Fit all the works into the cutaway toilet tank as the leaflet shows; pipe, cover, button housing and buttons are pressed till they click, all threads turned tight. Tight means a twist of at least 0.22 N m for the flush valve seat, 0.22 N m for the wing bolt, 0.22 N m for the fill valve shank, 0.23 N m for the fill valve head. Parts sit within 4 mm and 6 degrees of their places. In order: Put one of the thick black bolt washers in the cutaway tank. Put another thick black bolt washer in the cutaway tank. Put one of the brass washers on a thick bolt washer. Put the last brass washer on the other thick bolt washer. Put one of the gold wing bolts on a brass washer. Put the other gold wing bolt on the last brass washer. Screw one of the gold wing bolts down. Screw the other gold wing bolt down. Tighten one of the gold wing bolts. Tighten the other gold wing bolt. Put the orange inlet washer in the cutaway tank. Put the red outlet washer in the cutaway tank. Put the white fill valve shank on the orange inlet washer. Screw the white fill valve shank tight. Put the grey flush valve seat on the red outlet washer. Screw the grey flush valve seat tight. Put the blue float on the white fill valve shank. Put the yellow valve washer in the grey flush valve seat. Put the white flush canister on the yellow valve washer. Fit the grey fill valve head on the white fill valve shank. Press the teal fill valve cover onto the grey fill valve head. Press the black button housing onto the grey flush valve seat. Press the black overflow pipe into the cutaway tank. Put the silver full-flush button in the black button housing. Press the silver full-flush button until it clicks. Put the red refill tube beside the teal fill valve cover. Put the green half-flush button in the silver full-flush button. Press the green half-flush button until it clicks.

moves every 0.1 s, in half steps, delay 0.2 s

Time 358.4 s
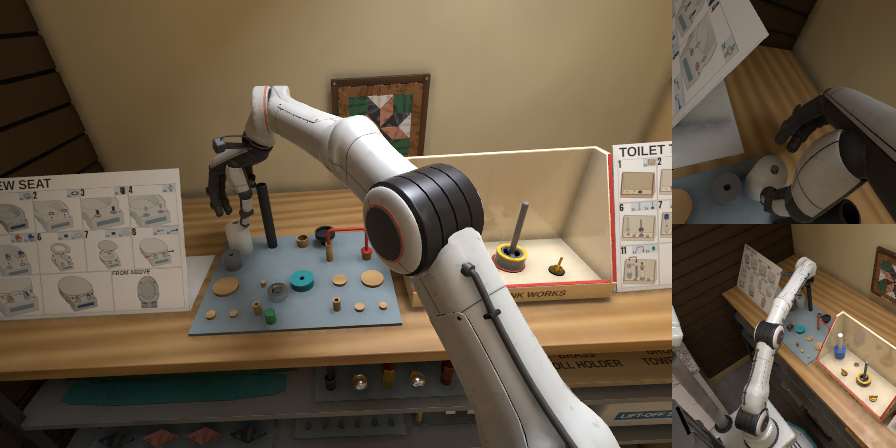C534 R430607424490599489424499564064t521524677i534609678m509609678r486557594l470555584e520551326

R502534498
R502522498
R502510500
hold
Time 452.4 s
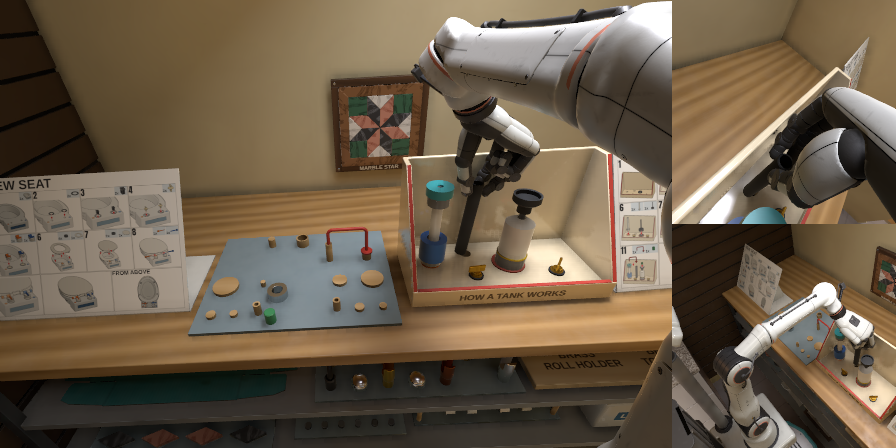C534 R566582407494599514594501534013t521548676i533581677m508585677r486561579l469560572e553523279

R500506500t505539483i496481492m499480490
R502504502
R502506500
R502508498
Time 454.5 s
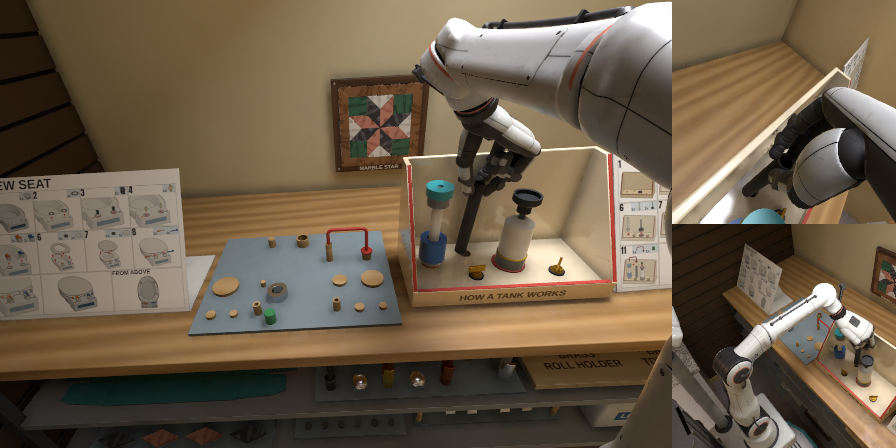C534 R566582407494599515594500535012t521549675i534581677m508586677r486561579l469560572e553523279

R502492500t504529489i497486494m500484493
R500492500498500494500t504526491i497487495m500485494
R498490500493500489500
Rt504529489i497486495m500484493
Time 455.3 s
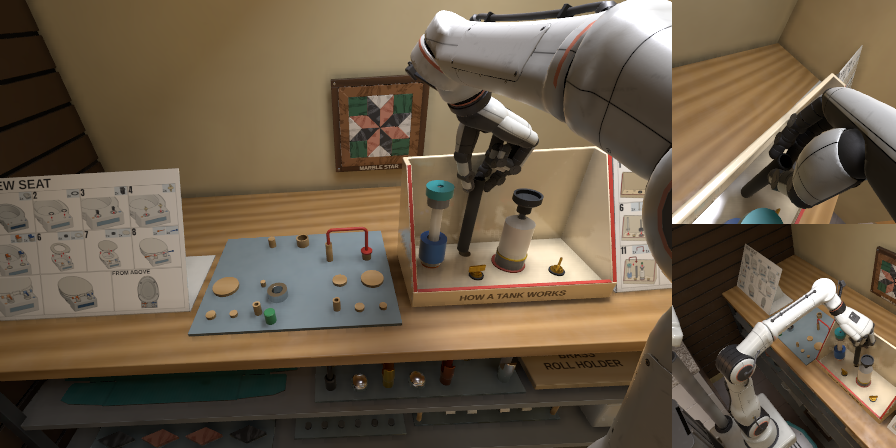C534 R566579406498599511594498534013t521549675i534581677m508586677r486561579l469560572e553523281

R502504498
R504506498
R506508498
R506508498
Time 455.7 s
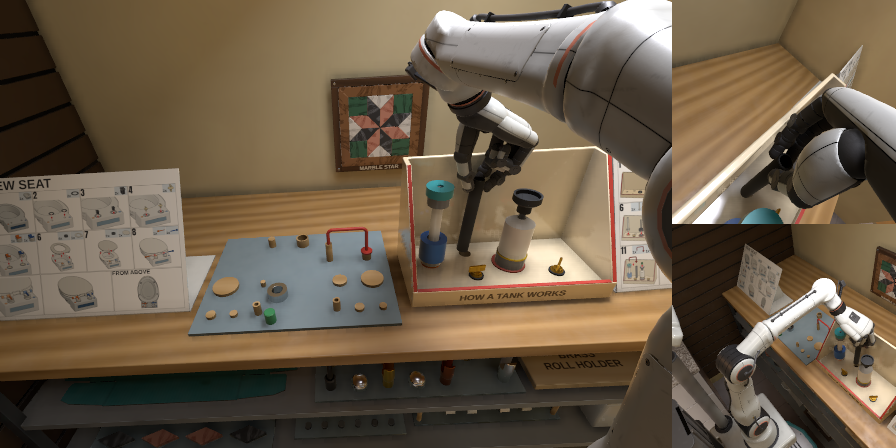C534 R566580406498599511594498534013t521549675i534581677m508586677r486561579l469560572e553523281

R504506498
R502504498
R500506500
R500508500
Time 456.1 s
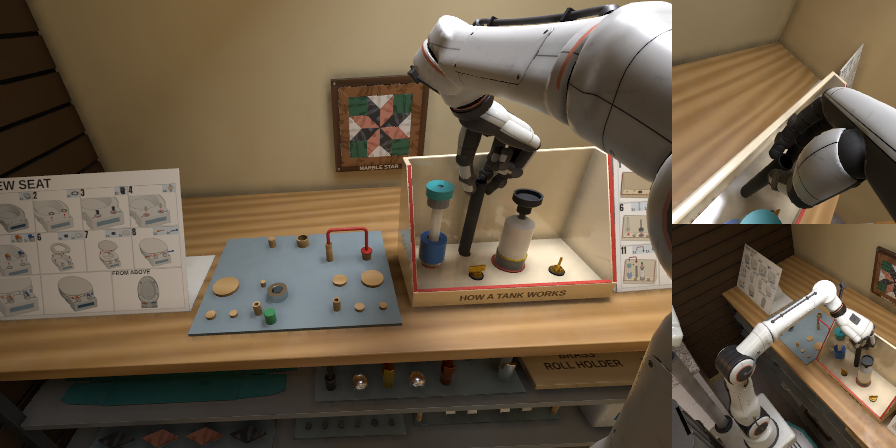C534 R567581406498599511594498534013t521549675i534581677m508586677r486561579l469560572e553523281

R500510500
R500510498
R498512498500500498500t504529489i497486494m500484492
R500502500500500500500t504534486i496483493m499481491
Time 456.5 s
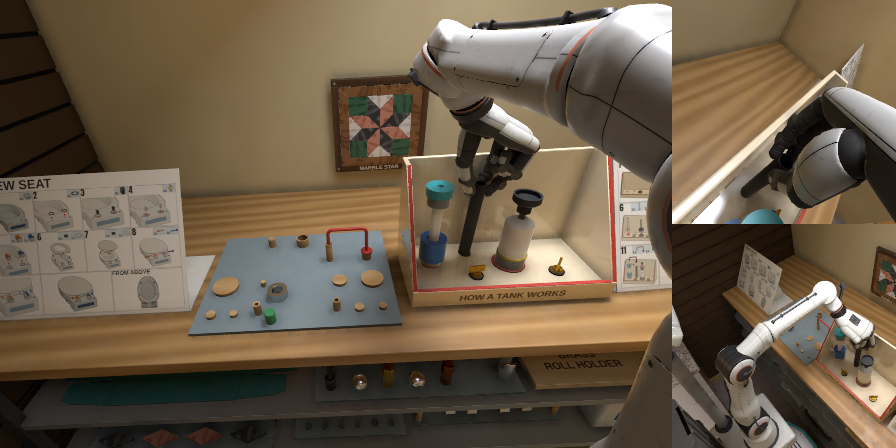C534 R567582406498599511594498535013t521549675i534581677m508586677r486561579l469560572e553523281

R502500500t504535486m499481491
hold
R500502498
hold
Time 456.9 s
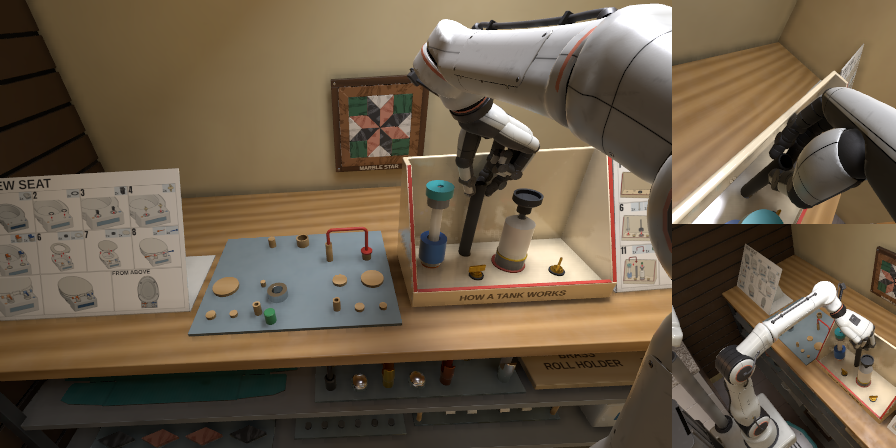C534 R567582406498599511594498535013t520549675i534581677m508585677r486561579l469560572e553523281

hold
R502502498t504530488i497486494m500483492
R502500498t504526490i497487495m500485493
R504500498
R502502498
R500506498
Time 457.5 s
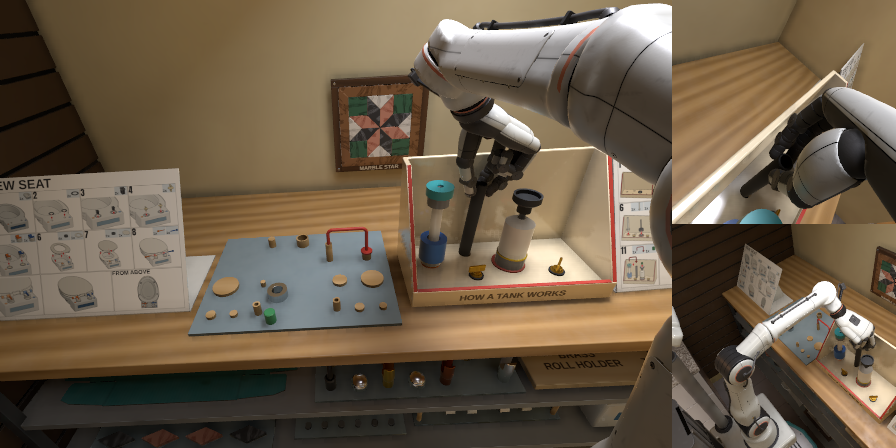C534 R567582406498599511594498535013t520549676i534581677m508585677r486561579l469560572e553523280

R500508500
R500508500
R498510500500500498500
R496512500
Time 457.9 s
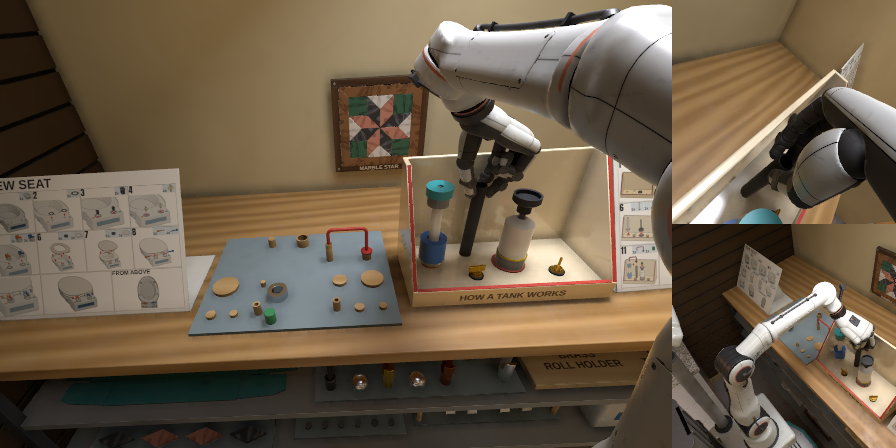C534 R567583406498599511594498535013t520549675i533581677m508585677r486561579l469560572e553523280

R496512500498500498500
R498512500498500498500
R498510500
R500510500
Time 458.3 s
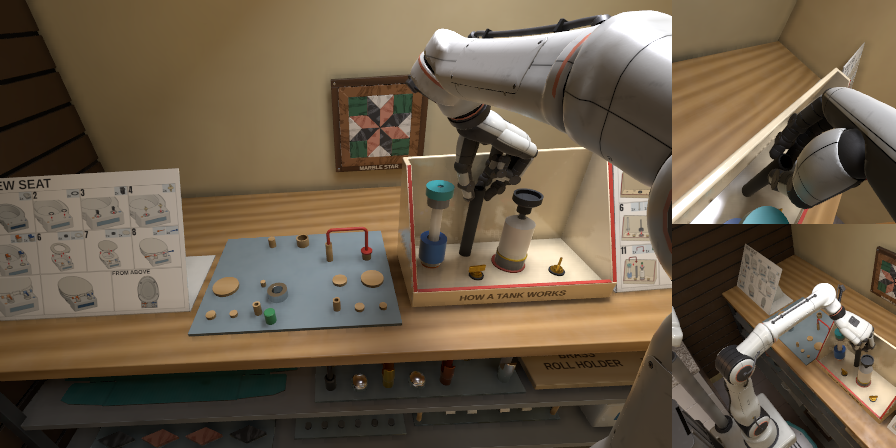C534 R567585406500599510594497535013t520549675i533581677m508585677r486561579l469560572e553523281

R500510500
R500512500
R500510500
R500508500t503527490
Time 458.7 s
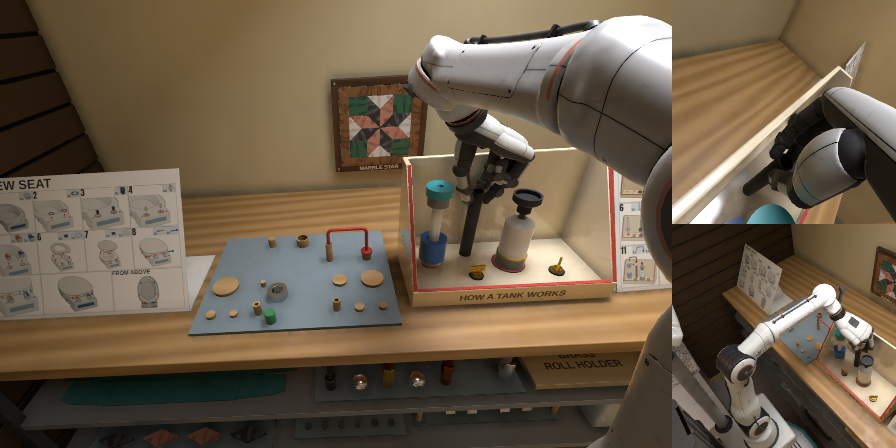C534 R566587406500599510594496535013t520549675i533581677m508585677r486561579l469560572e553523281

hold
Rm500484493
Rt503532488i497484494m500482492
Rt504536485i496482493m500480490
R500508500t504539483i496481492m499479489
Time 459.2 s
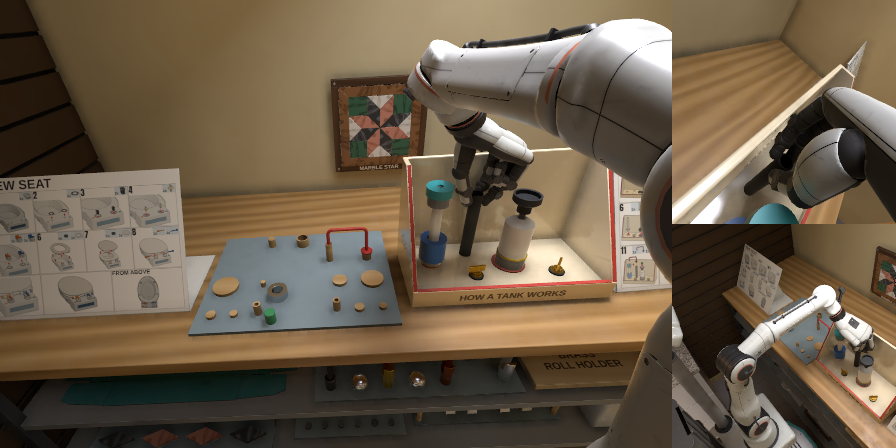C534 R566588406500599510594496535013t520549675i533581677m508585677r486561579l469560572e553523282

R500512500
R500518498
R500522498t505538484
R500526498
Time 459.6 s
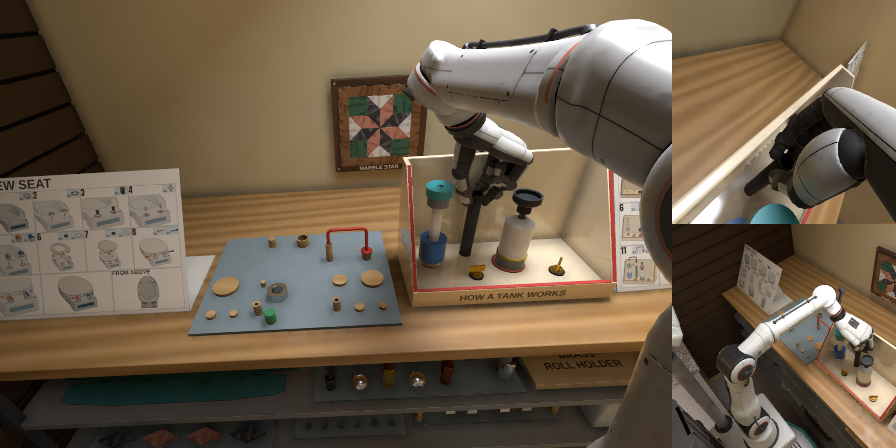C534 R566588407500599511594496535012t520549675i533581677m507585677r486561579l469560572e553523281

R500530498t506539483i497482493m500481492
R500530498498502500500
R500530498
hold
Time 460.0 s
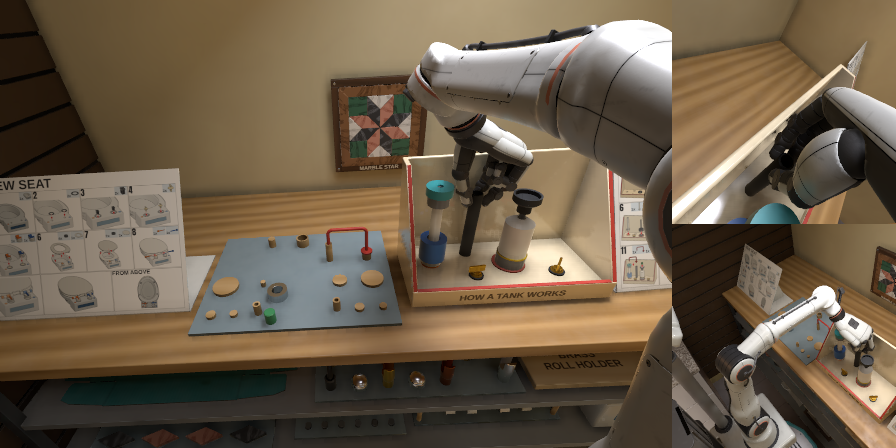C534 R566588407500599512594496535012t520550675i534581677m507585677r486561579l469560572e553523281

hold
R498532498
R498536498
R500542498
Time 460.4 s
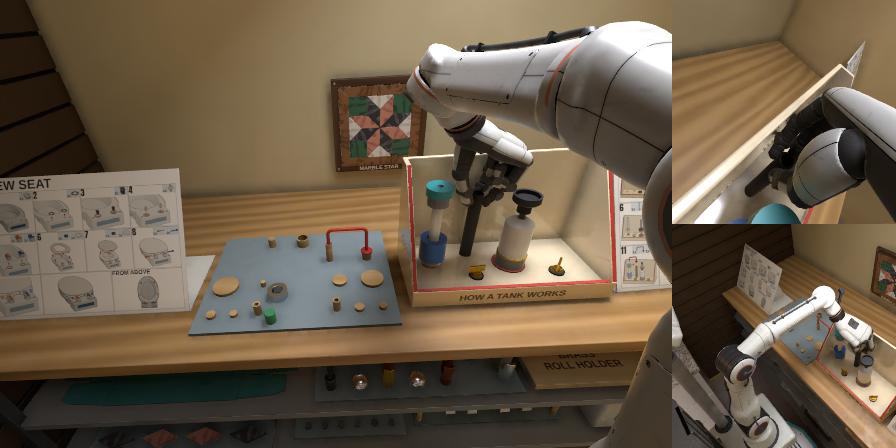C534 R567588407501599512594495534011t521551675i535581677m507586677r486561579l469560572e553523281

R500544498
R498542498
R498538498
R500540498
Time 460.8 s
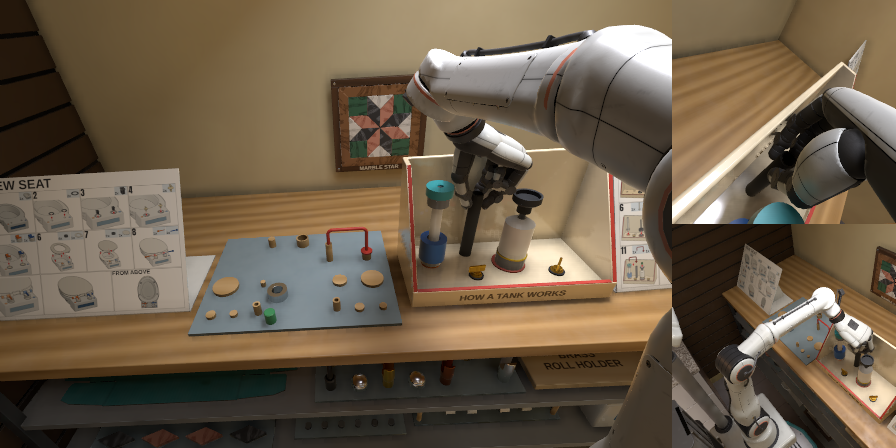C534 R566590407501599512594495534010t522550675i535580677m506585677r486561579l469560572e553523281

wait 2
R502510500498500500500
R502514498496500502500
R502510498
R502500498
